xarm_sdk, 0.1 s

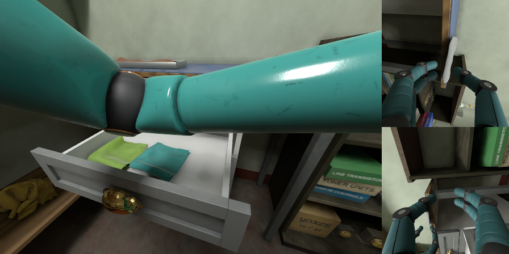R 465 -336 744, 100 4 -7, -7 0 -100, 34, tips 0 -26 145, 12 25 146, -12 25 146. L 532 -152 826, 97 -16 -17, 17 0 98, 31, tips 0 24 145, 12 -23 146, -12 -23 146. Base. Head 17 29. Camera 175 27 874, 84 26 -48, 29 -96 0
right.set_servo_cartesian([464.6, -335.9, 744.4, -94.0, 0.1, -87.7])
right.set_gripper_position(230)
right.move_thumb(0.0, -26.1, 145.2)
right.move_index(11.5, 24.8, 146.4)
right.move_middle(-11.5, 25.3, 146.4)
left.set_servo_cartesian([532.3, -151.9, 826.1, 99.9, 1.5, 81.2])
left.set_gripper_position(206)
left.move_thumb(0.0, 24.4, 145.5)
left.move_index(11.5, -23.3, 146.4)
left.move_middle(-11.5, -23.1, 146.4)
base.move(0.0, 0.0, 0.0)
head.move(17.1, 28.6)

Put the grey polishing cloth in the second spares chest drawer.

right.set_servo_cartesian([464.7, -335.6, 744.5, -94.0, 0.1, -87.6])
right.set_gripper_position(231)
right.move_thumb(0.0, -26.2, 145.2)
right.move_index(11.5, 24.9, 146.4)
right.move_middle(-11.5, 25.4, 146.3)
left.set_servo_cartesian([532.4, -163.8, 827.2, 99.0, 1.4, 81.0])
left.set_gripper_position(205)
left.move_thumb(0.0, 24.5, 145.4)
left.move_index(11.5, -23.4, 146.3)
left.move_middle(-11.5, -23.2, 146.3)
base.move(0.0, -0.1, 0.0)
